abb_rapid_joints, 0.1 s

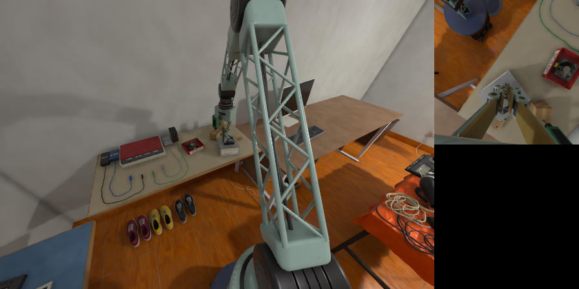R joints 19 42 99 0 39 -137, 784 -264 163, 0 0 -100, 88 47 0, 8. Torso joints 156. Camera 56 171 796, 68 -35 -64, -46 -89 0
MoveAbsJ [19.2,41.9,98.9,-0.1,39.3,-137.1], vmax, fine, tool0;
g_MoveTo 7.6;
Set_torso [155.8];

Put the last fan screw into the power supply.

MoveAbsJ [19.2,42.0,99.0,-0.1,39.2,-137.1], vmax, fine, tool0;
g_MoveTo 0.0;
